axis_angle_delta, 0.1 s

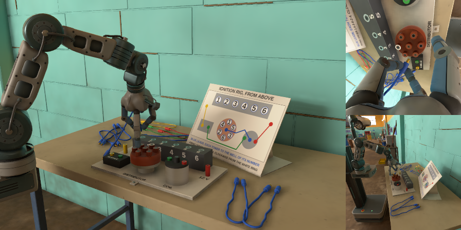R 515 -144 168, 23 28 -93, -77 64 0, 9, tips 0 -13 156, 98 0 155, 0 15 157, -99 0 156. Base. Camera -135 -1112 529, 62 74 -27, 76 -65 -2

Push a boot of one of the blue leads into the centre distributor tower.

position: 0.1 -0.5 -0.5; rotation: 0.74 -0.51 0.43 2.3; gripper: 0.0; thumb: 0.0 1.8 -1.1; index: 0.0 0.0 0.0; middle: 0.0 -2.8 -1.9; ring: 0.0 0.0 0.0
